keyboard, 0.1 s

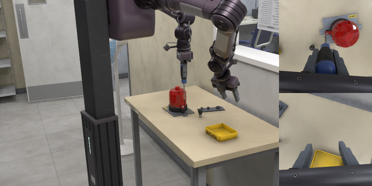R 381 531 1513, 36 86 35, 70 0 -72, 55. L 199 474 1744, 0 100 0, -12 0 99, 29. Base. Camera 1476, -2 31 95, 100 5 0

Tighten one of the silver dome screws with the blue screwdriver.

L> a2 f5 w3 q4 x29
